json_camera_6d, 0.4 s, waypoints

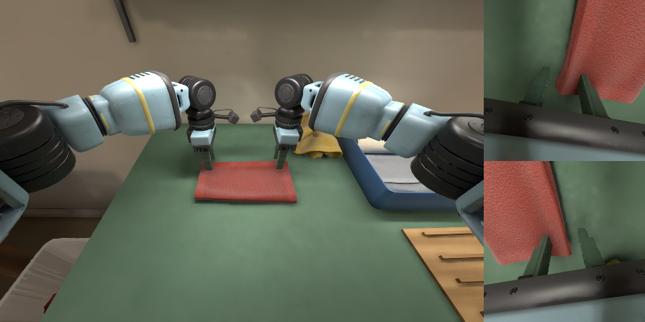R 113 -3 557, -5 79 62, 2 -62 79, 39. L -99 0 561, 5 79 62, -1 62 -79, 42. Base. Head 0 45. Camera 420, 0 -71 -71
{"right": {"position": [0.113, -0.003, 0.557], "rotation": [-0.998, -0.055, -0.019, 0.019, -0.617, 0.787], "gripper": 0.039}, "left": {"position": [-0.099, 0.000, 0.561], "rotation": [0.999, -0.031, -0.037, -0.010, 0.618, -0.786], "gripper": 0.042}, "base": [0.000, 0.000, 0.000], "head": [0.000, 0.786]}

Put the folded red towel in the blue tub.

{"right": {"position": [0.113, -0.001, 0.560], "rotation": [-0.998, -0.056, -0.019, 0.020, -0.618, 0.786], "gripper": 0.039}, "left": {"position": [-0.099, 0.003, 0.563], "rotation": [0.999, -0.032, -0.037, -0.009, 0.618, -0.786], "gripper": 0.042}, "base": [0.000, 0.000, 0.000], "head": [0.000, 0.783]}
